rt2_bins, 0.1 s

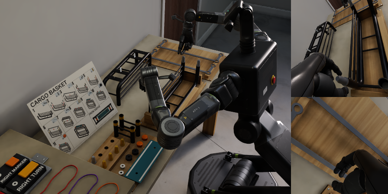R 556 -280 102, -8 77 -63, 7 -63 -78, 14, tips 15 32 125, 24 62 126, 6 61 125, -10 40 66, -21 39 59. L 413 259 156, 1 0 -100, -59 80 -1, 17, tips 16 -25 125, 15 -69 126, 7 -44 72, -10 -41 64, -22 -40 57. Base. Camera -332 1403 1180, 45 -66 -60, -83 -56 0

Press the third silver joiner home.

0 128 128 128 128 128 128 217 128 128 128 128 128 128 128 128 128 128 128 128 128 128 128 129 126 136 129 129 128 211 128 128 128 128 128 128 128 128 128 128 128 128 127 128 129 128 128 128
